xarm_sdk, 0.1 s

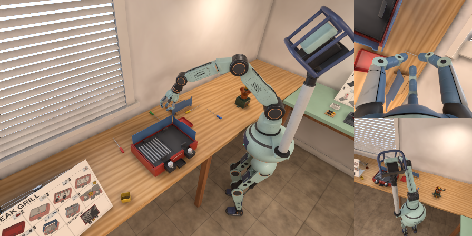R 687 -18 196, 41 3 -91, 72 -62 31, 28, tips 0 -22 146, 19 11 147, -19 11 146. Base. Camera 473 1170 1103, 8 -76 -64, -99 -14 4
arm.set_servo_cartesian([687.4, -18.5, 195.7, 161.5, -16.2, 54.6])
arm.set_gripper_position(166)
arm.move_thumb(0.0, -21.9, 146.4)
arm.move_index(18.7, 10.9, 146.6)
arm.move_middle(-19.2, 10.8, 146.4)
base.move(0.0, 0.0, 0.0)

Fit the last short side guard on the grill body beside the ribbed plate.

arm.set_servo_cartesian([666.6, -74.4, 184.5, 161.7, -12.0, 53.6])
arm.set_gripper_position(168)
arm.move_thumb(0.0, -22.3, 146.5)
arm.move_index(19.2, 11.1, 146.1)
arm.move_middle(-19.9, 10.3, 146.3)
base.move(0.0, 0.1, 0.0)
